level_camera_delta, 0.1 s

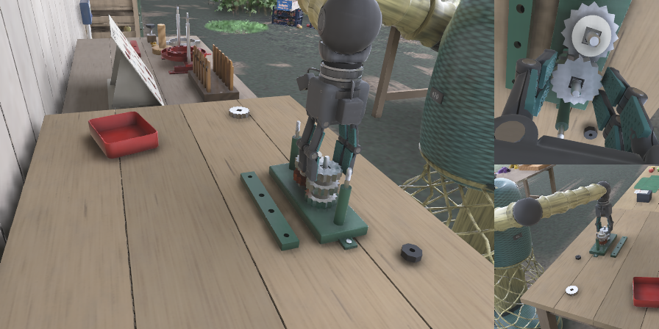R 149 321 565, 0 100 -1, 95 0 31, 55. Base. Camera 418, 2 50 86, 100 -4 0

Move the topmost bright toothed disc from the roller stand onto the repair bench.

R500495500500500500490 B500500500
